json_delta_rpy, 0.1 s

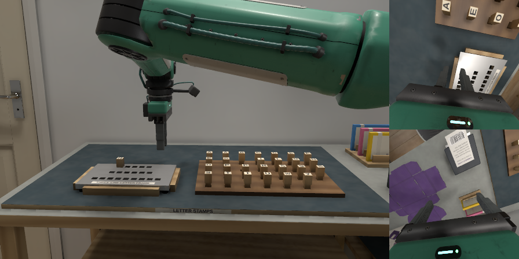R 575 64 246, 0 0 -100, 0 100 0, 110. L 428 764 91, 1 0 -100, -97 -24 -1, 29. Base. Camera -357 418 320, 93 30 -22, 30 -95 -1

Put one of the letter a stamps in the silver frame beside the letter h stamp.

{"left": {"position": {"x": 10.7, "y": -17.2, "z": 0.3}}}
